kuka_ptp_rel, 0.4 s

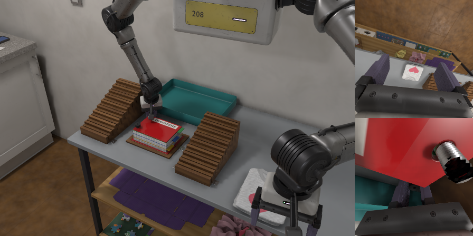R joints -42 46 -52 85 -6 -41 33, -171 -381 26, -22 -17 -96, 61 -79 0, 24. L joints 50 45 -56 95 63 -95 41, 536 290 387, 0 0 -100, 0 -100 0, 94. Torso joints 653. Base. Camera 1016 275 943, -75 -33 -57, -40 92 0

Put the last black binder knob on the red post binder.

R: PTP_REL {A1 -3.56, A2 6.63, A3 -0.31, A4 14.76, A5 -1.86, A6 -9.36, A7 -1.65}
R: GRIP(18.1)
L: PTP_REL {A1 -0.01, A2 0.05, A3 0.00, A4 -0.03, A5 -0.01, A6 0.02, A7 -0.07}
